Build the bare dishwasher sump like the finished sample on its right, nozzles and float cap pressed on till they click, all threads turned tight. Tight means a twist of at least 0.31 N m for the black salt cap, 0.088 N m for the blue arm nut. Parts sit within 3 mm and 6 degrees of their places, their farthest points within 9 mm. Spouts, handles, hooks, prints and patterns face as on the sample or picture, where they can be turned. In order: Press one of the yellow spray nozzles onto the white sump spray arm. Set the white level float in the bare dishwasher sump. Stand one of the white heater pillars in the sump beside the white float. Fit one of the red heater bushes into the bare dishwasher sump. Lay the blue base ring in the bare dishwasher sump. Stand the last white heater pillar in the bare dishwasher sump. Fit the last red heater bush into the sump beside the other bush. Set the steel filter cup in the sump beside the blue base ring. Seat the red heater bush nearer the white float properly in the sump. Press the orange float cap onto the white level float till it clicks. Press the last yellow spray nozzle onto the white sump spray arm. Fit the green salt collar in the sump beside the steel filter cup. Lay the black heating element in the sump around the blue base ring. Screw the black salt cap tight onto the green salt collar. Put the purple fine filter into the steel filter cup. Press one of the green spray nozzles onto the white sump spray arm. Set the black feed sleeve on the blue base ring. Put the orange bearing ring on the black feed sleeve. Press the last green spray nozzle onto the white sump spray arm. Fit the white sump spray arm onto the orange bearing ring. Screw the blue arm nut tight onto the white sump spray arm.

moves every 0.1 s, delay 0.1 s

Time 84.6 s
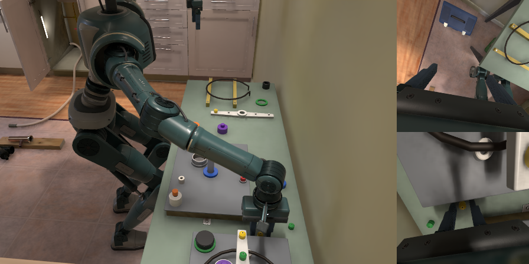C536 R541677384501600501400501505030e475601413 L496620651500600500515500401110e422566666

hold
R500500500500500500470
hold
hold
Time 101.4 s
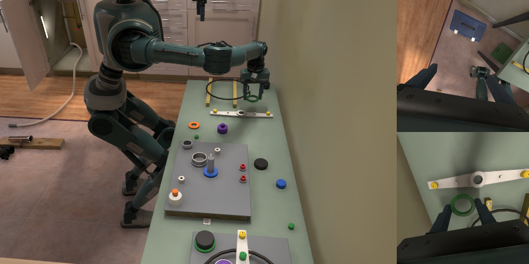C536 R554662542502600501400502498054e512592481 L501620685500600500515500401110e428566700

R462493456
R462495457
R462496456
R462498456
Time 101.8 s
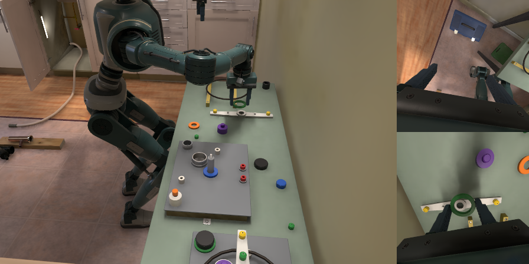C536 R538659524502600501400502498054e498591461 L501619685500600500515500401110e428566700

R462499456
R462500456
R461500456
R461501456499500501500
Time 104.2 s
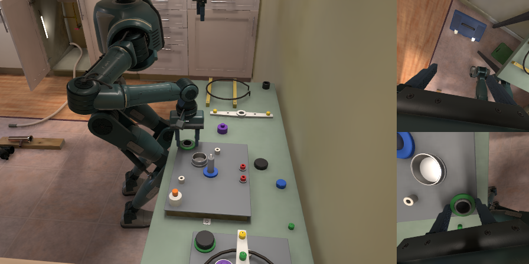C536 R489668470501600501400501498054e421601441 L501620685500600500515500401110e428565700

hold
R500501500
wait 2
R500501500500500500510
hold
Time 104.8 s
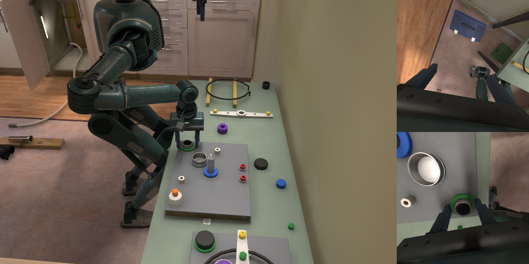C536 R489669470501600501400501498054e421601441 L501620685500600500515500401110e428565700

hold
hold
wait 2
R500491500e497504501
R501483501
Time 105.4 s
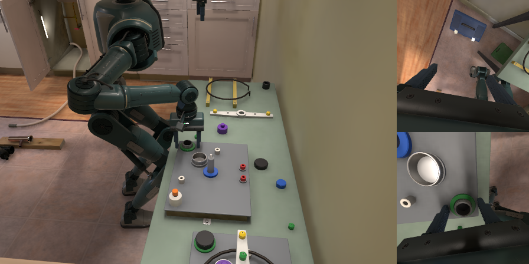C536 R489669470501600501400501498064e421601441 L501620685500600500515500401110e428566700

R507479509500498500500
R513481518500496500460
R522484531500494500460
R528488540500494500460
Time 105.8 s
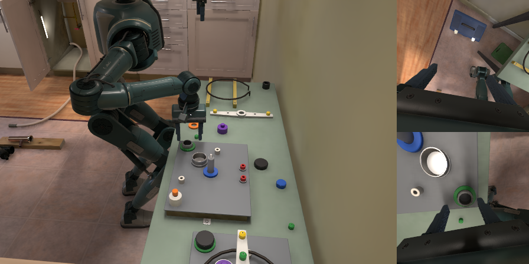C536 R492661474501600500400501495059e425601440 L501620685500600500515500401110e428566700

R532492546500494500464
R532496547500494500500
R532499548500494500500
R531500548500494500500
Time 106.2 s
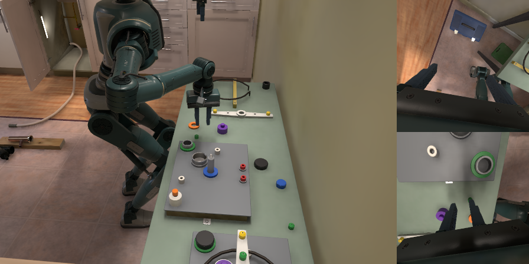C536 R504657491501600500401501486023e452597438 L501619685500600500515500401110e428566700

R531501549501494499500e566487523 Le501500500
R530502549501494499500
R530503548500494499500
R529504549500494500500
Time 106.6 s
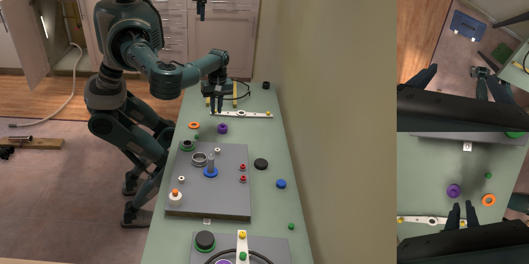C536 R517658511501600500402501478014e480592447 L501619685500600500515500401110e428565700

R529504549501494500500
R528504550501494499500
R527505550500493499500e538497544
R527505550500493499500
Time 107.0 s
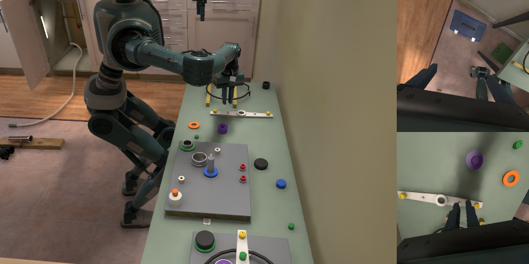C536 R529659532501600500405501470014e501591464 L501619685500600500515500401110e428566700

R527505549500494500500
R526506550501494500500
R525506550501494499500
R525506550500494499500
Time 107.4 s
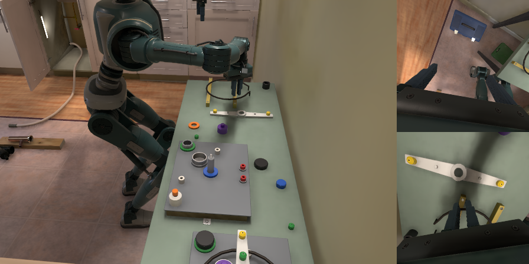C536 R541662552500600500408500461014e514592484 L501619685500600500515500401110e428566700

R524506550500494499500
R524506550501494500500
R523506549501494500500
R522506546500494499500
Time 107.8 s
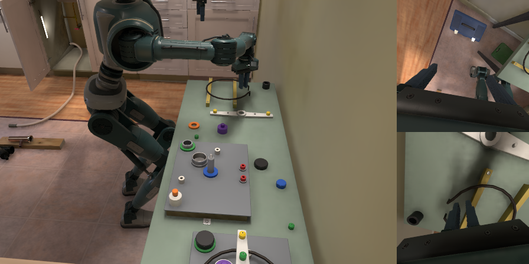C536 R551664573500600500411501453014e520595507 L501620685500600500515500401110e428566700

R516504536500494499500
R511502523500494499500
R506501510500496499500
hold
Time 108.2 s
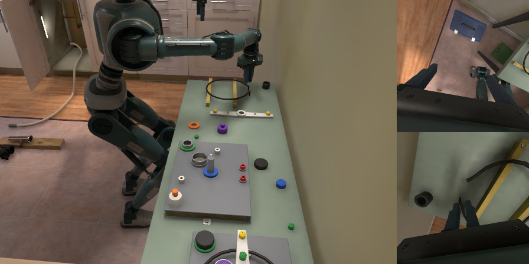C536 R558666589501600500416501446014e520599526 L501620685500600500515500401110e428566700

hold
hold
hold
R501505501
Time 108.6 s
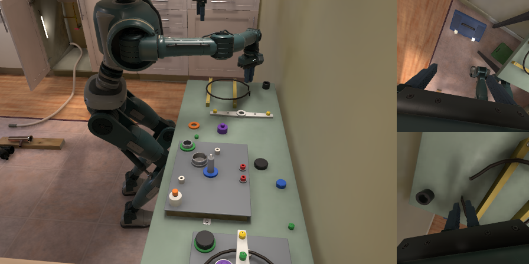C536 R559666589501600500417501445014e520599527 L501620685500600500515500401110e428566700

R501511502
R500514501
R500512500
R500509500
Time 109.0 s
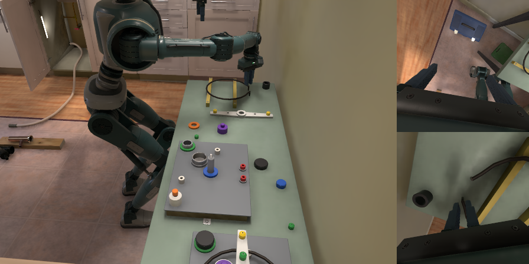C536 R559670590501600500417501445014e519601528 L501620685500600500515500401110e428566700

R500506500
hold
hold
R500500500500500500486
hold
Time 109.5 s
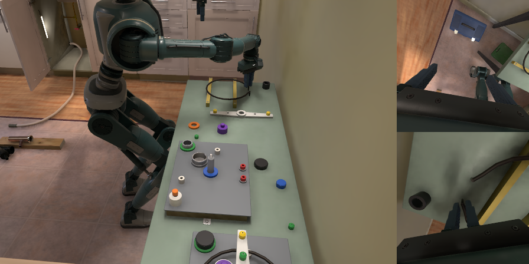C536 R559672590501600500417501445014e519602528 L501620685500600500515500401110e428566700

hold
hold
hold
hold
R500494500
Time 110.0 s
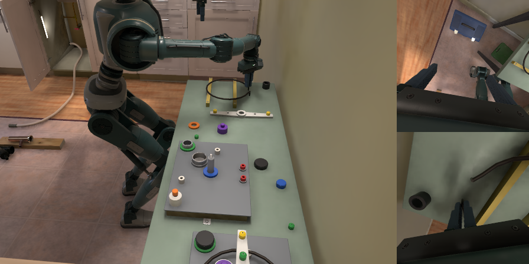C536 R559672590501600500417501445007e519602528 L501620685500600500515500401110e428566700

R500487500
R501478500
R500474500
R500481500
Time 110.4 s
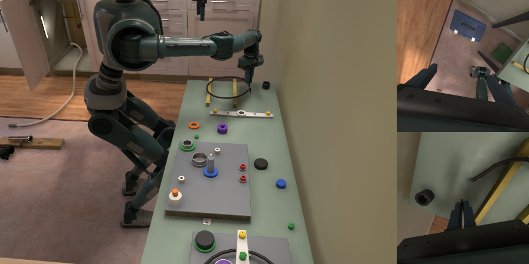C536 R559666590502600500417502445007e520600527 L501620685500600500515500401110e428566700

hold
R500499500500500501500
hold
R499502500
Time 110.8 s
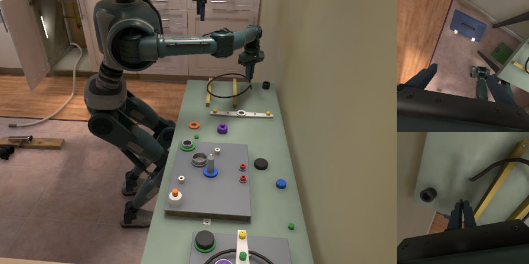C536 R559663590501600500417501445007e520597527 L501620685500600500515500401110e428566700

R499513500
R500523500
R500524500
R500517500
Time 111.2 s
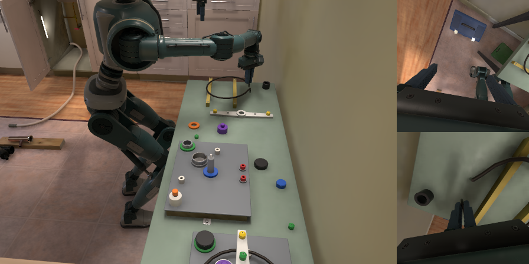C536 R559669590501600500417501445007e519600528 L501620685500600500515500401110e428566700

R500509500
R501504500500500499510
R501501500500500499506
hold
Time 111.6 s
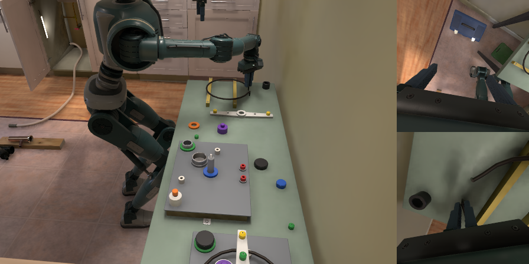C536 R559672590501600500417501445014e519603528 L501619685500600500515500401110e428566700

hold
R500500500
R500502500
R500503500500500500487
R499503500
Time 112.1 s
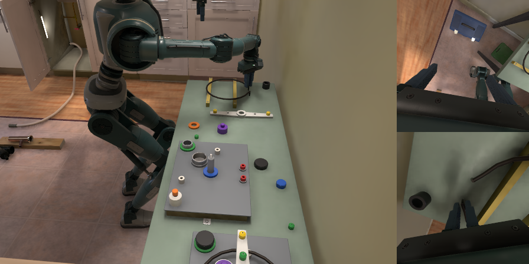C536 R559673590502600500417501445013e519603528 L501620685500600500515500401110e428566700

hold
hold
R500500500
R500495500
R500488500
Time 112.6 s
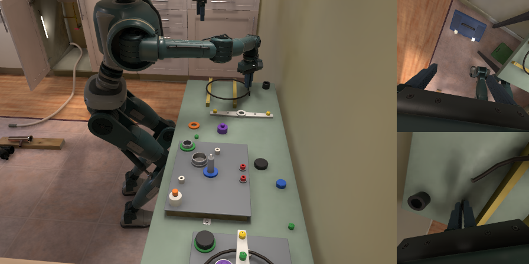C536 R559673590501600500417501445007e519603528 L501620685500600500515500401110e428566700

R500478500
R500474500
R500481500500500501500
R500492500
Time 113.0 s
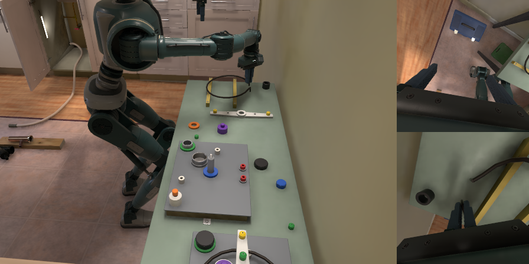C536 R559666590502600500417502445007e520599527 L501620685500600500515500401110e428566700

hold
hold
R499497494500500501500
R498494486
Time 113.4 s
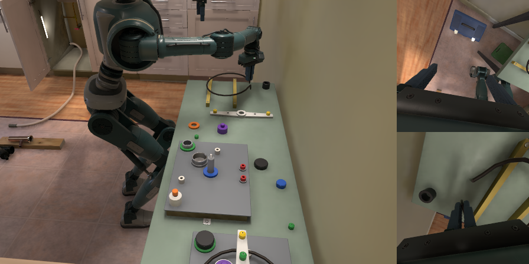C536 R559664590501600500417501445007e520598527 L501620685500600500515500401110e428566700

R496488473499501501500e503488471
R494484462499501502500e501484460
R493481452
R492481447499500502500
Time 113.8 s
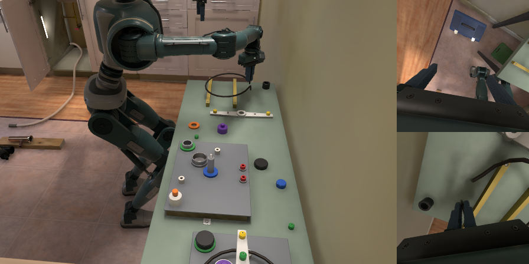C536 R557659577500600500416500445007e521594516 L501620685500600500515500401110e428565700

R492480445
R492480444499501502500
R491481444499501502500
R491482444499501502500
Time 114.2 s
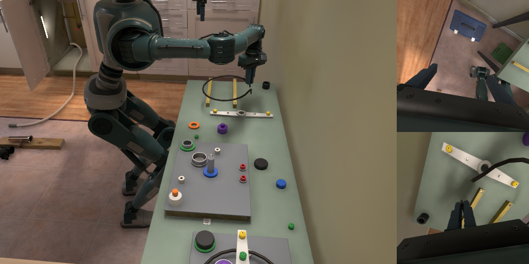C536 R553651555499600499416499446007e517589494 L501620685500600500515500401110e428565700

R492482443
R492483443499501502500
R491484443e472494458
R491486442499500502500e471495462
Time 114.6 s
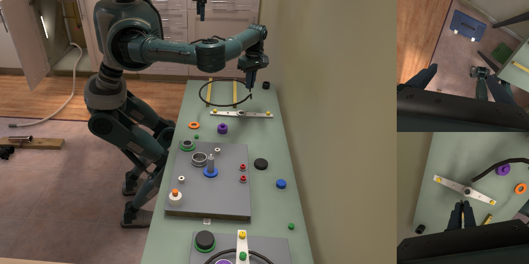C536 R549644531498600499415497447007e508586474 L501620685500600500515500401110e428565700

R491487442499500502500
R491488442
R491490442499501501500
R492491442499501501500
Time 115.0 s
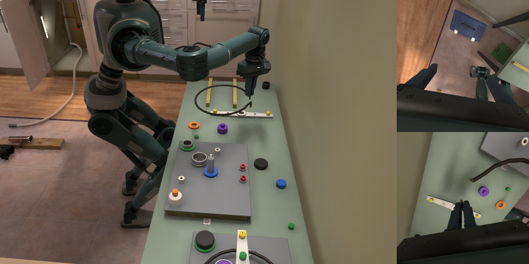C536 R545639507497600498416496447007e495586459 L501620685500600500515500401110e428566700

R491493442499501502500
R491495442499501502500
R491499441
R491502441499501501500
